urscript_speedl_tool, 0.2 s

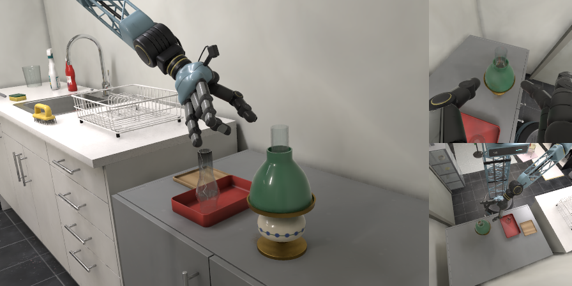R 34 234 922, 66 61 -44, -56 0 -83, 86, tips 0 -55 176, 30 119 162, 0 54 178, -30 119 162. Camera 529, -2 29 96, 100 6 0

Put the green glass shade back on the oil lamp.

speedl(in_tool([-0.011, -0.001, -0.047, 0.00, 0.00, 0.00]), a=5)
rq_move(97)
set_thumb([0.000, 0.000, 0.000])
set_index([0.000, 0.007, -0.005])
set_middle([0.000, 0.000, 0.000])
set_ring([0.000, 0.007, -0.007])
